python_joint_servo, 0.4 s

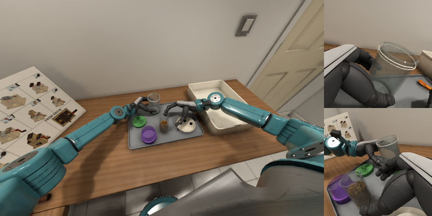R joints 18 60 -25 103 118 -43 -2, 441 -215 888, -23 81 -53, 96 27 0, 69, tips 15 5 125, 21 89 126, 4 89 125. L joints 69 2 -85 52 118 -13 14, 580 -171 867, -21 -86 -47, -97 24 0, 59, tips 15 -9 124, 21 -82 125, 4 -83 125. Torso joints 278. Base. Head -24 47. Camera 152 -33 1333, 62 -28 -73, -41 -91 0
right.servo_j([0.308, 1.051, -0.432, 1.792, 2.051, -0.759, -0.031])
right.gripper.move(0.069)
right.move_thumb(0.015, 0.005, 0.125)
right.move_index(0.021, 0.089, 0.126)
right.move_middle(0.004, 0.089, 0.125)
left.servo_j([1.203, 0.032, -1.479, 0.905, 2.057, -0.228, 0.250])
left.gripper.move(0.059)
left.move_thumb(0.015, -0.009, 0.124)
left.move_index(0.021, -0.082, 0.125)
left.move_middle(0.004, -0.083, 0.125)
torso.move(0.278)
base.move(0.000, 0.000, 0.000)
head.move(-0.423, 0.825)

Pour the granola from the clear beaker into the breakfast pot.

right.servo_j([0.312, 1.023, -0.495, 1.856, 1.955, -0.679, 0.044])
right.gripper.move(0.068)
right.move_thumb(0.015, 0.006, 0.125)
right.move_index(0.021, 0.088, 0.126)
right.move_middle(0.004, 0.088, 0.125)
left.servo_j([1.203, 0.032, -1.480, 0.905, 2.057, -0.228, 0.251])
left.gripper.move(0.044)
left.move_thumb(0.016, -0.038, 0.120)
left.move_index(0.020, -0.063, 0.123)
left.move_middle(0.004, -0.073, 0.123)
